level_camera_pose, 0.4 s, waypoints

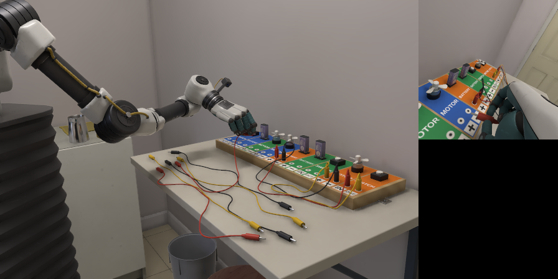R 106 315 1104, 40 92 -3, 58 -28 -76, 1, tips 18 35 106, 18 57 108, 6 44 65, -10 42 58, -22 41 53. Base. Camera 1261, -1 28 96, 100 5 0
R526579526540592497558472424001t500500500i500500500m500500500r500500500l500500500 B500500500

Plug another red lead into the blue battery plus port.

R519576531541588476578453459000t500503499i501497499l501499501
